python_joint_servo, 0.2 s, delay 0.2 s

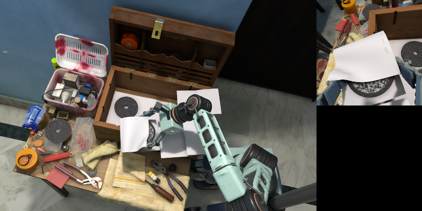R joints 124 -50 67 130 -95 -76 -90, 471 -123 173, 61 4 -79, 5 -100 0, 109. Torso joints 248. Camera 538 290 1240, -11 -44 -89, -99 2 11
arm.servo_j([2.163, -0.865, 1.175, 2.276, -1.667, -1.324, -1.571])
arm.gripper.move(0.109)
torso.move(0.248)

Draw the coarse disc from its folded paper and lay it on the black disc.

arm.servo_j([2.168, -0.856, 1.173, 2.278, -1.675, -1.330, -1.574])
arm.gripper.move(0.099)
